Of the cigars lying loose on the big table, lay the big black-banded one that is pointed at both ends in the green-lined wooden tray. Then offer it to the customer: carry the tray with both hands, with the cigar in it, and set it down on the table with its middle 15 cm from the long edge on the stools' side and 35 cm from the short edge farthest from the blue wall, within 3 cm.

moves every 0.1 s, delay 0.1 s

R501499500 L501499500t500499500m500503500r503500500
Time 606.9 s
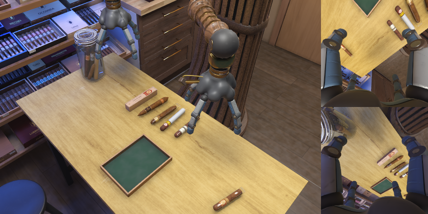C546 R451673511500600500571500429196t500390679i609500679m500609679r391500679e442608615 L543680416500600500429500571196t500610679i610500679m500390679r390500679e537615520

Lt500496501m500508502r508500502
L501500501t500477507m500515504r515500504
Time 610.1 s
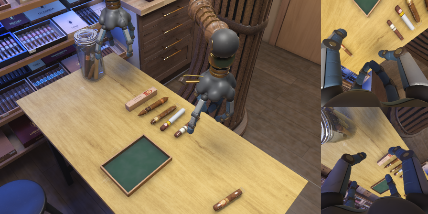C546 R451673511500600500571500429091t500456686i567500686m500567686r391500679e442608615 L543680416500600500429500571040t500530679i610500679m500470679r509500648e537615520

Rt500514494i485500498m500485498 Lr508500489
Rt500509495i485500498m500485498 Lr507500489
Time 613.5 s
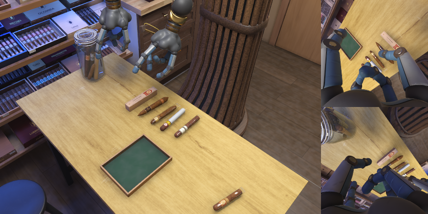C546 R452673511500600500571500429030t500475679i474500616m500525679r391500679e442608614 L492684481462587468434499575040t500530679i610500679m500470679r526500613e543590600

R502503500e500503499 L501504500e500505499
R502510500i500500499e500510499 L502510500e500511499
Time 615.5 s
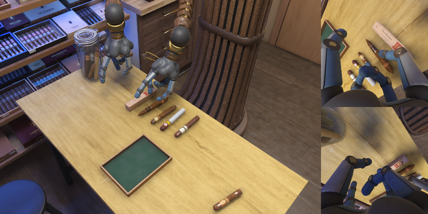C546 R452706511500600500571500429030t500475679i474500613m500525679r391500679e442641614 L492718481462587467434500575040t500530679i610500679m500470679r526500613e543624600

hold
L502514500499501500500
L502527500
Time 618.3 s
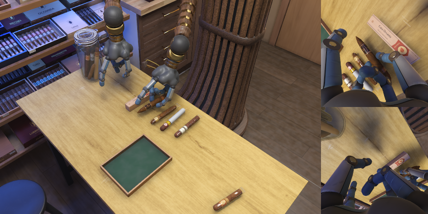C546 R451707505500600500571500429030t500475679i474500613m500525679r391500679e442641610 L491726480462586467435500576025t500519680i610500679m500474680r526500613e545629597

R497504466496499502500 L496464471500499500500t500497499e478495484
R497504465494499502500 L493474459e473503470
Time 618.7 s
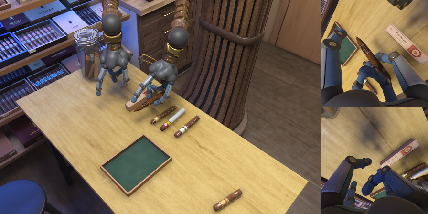C546 R449709490499600495571498430030t500475679i474500613m500525679r391500679e442639598 L489712466463587467434500575025t500518680i610500679m500474681r526500613e536626591

R497504466491498504500 L491497447
R498503466491498504500 L491497448499498501500
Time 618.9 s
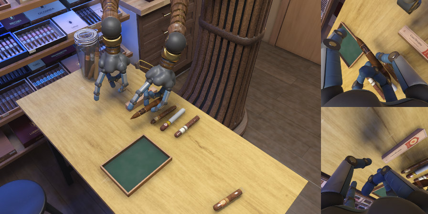C546 R448710482497599490572495431030t500475679i474500613m500525679r391500679e442638594 L486711454463587467433501575025t500518680i610500679m500474681r526500613e531629581

R497503466490498503500 L491497448
R497503466490498503500 L490497448500499501500
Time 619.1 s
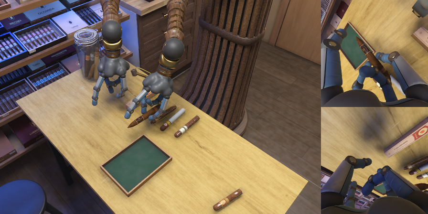C546 R448711474495598484574493433030t500475679i474500613m500525679r391500679e443638591 L484711442464587466432501574025t500518680i610500679m500474681r526500613e526630570

R497504466490499504500 L491497448500499501500
R497504466491499504500 L491498448499498501500
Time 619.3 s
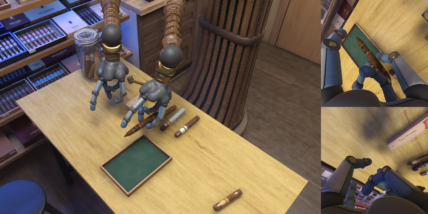C546 R446712466493597477575490434030t500475679i474500613m500525679r391500679e444638587 L482710430464587466432500573025t500518680i610500679m500474681r526500613e522631559

R497504466491498503500 L491503449
R497503466491498503500e503495482 L491510452499499501500
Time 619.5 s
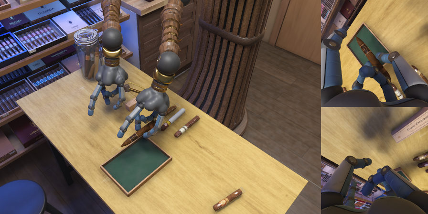C546 R446713458491595471576487436030t500475679i474500613m500525679r391500679e445638584 L480710419465587466431501572025t500518680i610500679m500474681r526500613e519631548

R497502468492499503500 L493522462
R497502472494499502500 L495531476499499501500
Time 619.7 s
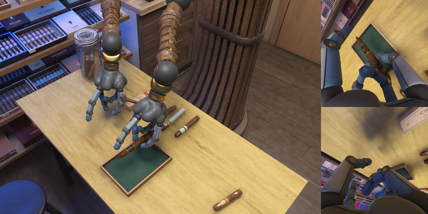C546 R445714451490593465577485438030t500475679i474500613m500525679r391500679e446636580 L478713408465587465430501572025t500518680i610500679m500474681r526500613e518631537

R498502478495499502500 L498531489
R499501483 L499525498
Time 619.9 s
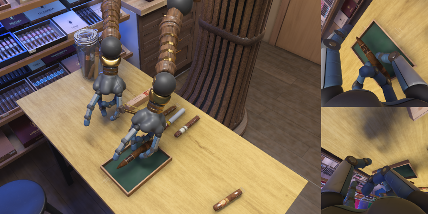C546 R444715444489592462577484439030t500475679i474500613m500525679r391500679e447635575 L477721403465587465430501571025t500518680i610500679m500474681r526500613e519632529

R500500491497500501500 L500515502
hold
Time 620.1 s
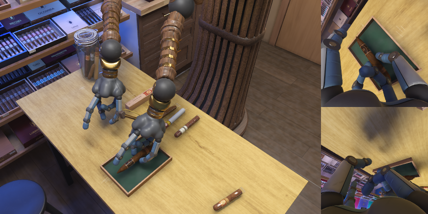C546 R444715441489591460578483439030t500475679i474500613m500525679r391500679e448635572 L477726403465587465430501571025t500518680i610500679m500474681r526500613e521634527

hold
R501499501500500500500
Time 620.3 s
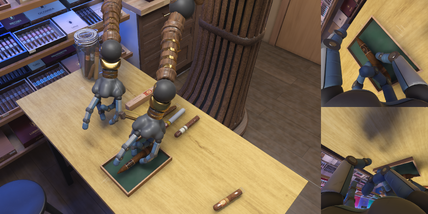C546 R443715441488591459578483439030t500475679i474500613m500525679r391500679e448635573 L477726403465587464430501571025t500518680i610500679m500474681r526500613e521635527

hold
L501501501
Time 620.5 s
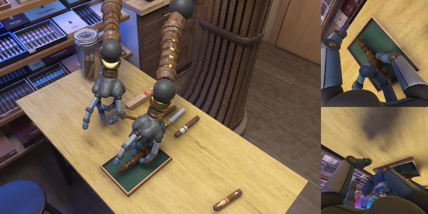C546 R443715441488591459578483439030t500475679i474500613m500525679r391500679e448635573 L477726403465587464430501571025t500518680i610500679m500474681r526500613e521635527

L500507502500499501500
L500513503501499501500e500500492
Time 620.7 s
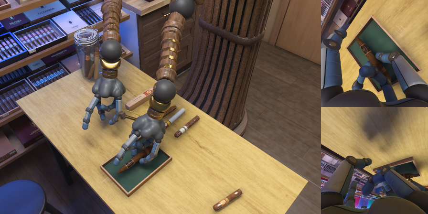C546 R443715441488591459578483439030t500475679i474500613m500525679r391500679e448635572 L477727403465587464430501571025t500518680i610500679m500474681r526500613e521635527

L500513502
R501499501 L500510502
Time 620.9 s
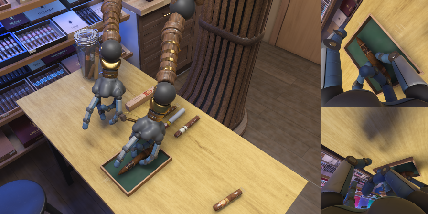C546 R444715441488591459578483439030t500475679i474500613m500525679r391500679e448635573 L477731404464587465429499571025t500518680i610500679m500474681r526500613e522635526

L501506502
L501501501
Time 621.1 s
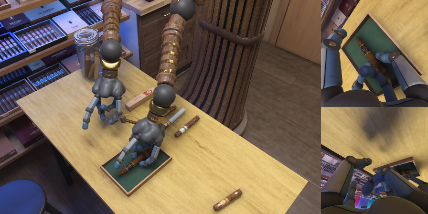C546 R443715441488591459578483439030t500475679i474500613m500525679r391500679e448635573 L476733404464587465429500571025t500518680i610500679m501474681r526500613e522636525

Lt500497500
hold
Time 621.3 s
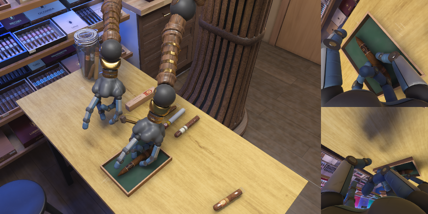C546 R444715441488591459578483439030t500475679i474500613m500525679r391500679e448635573 L476733404464587465429500571024t500518681i610500679m501474681r526500613e522636525

Lt500502500m500498500
hold
Lm500498500
